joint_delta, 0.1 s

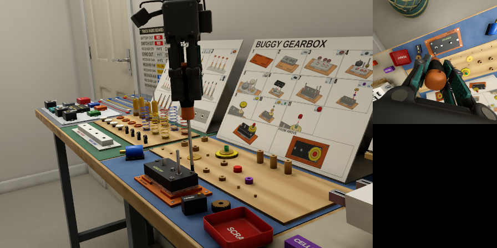R joints 98 42 82 108 -85 -86 121, 714 -123 195, 0 0 -100, 83 56 0, 30. Torso joints 711. Camera 213 -556 291, 73 64 -24, 65 -76 -6

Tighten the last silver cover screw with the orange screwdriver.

R508500498500506498515491
